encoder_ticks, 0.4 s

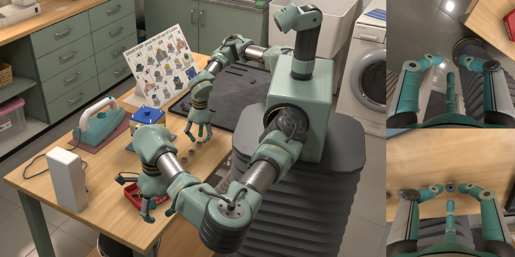R joints 77 47 -97 125 -137 98 14, 385 -195 44, 1 0 -100, -80 -60 -1, 33, tips 0 -25 147, 21 12 147, -21 12 147. L joints 116 82 -105 127 -121 119 -40, 336 403 225, 0 0 -100, 71 -70 0, 37, tips 0 27 146, 23 -13 146, -23 -13 146. Torso joints 432. Base. Camera 14 1153 1060, 23 -79 -57, -96 -28 0
2924,2577,939,3469,484,3158,2208,33,0,-25,147,21,12,147,-21,12,147,3373,2980,851,3489,670,3405,1591,37,0,27,146,23,-13,146,-23,-13,146,432,0,0,2048

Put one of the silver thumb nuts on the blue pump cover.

2887,2570,925,3448,451,3126,2214,24,0,-20,147,17,10,147,-17,10,147,3374,2980,851,3489,670,3405,1591,37,0,26,146,23,-13,146,-23,-13,146,432,0,0,2048
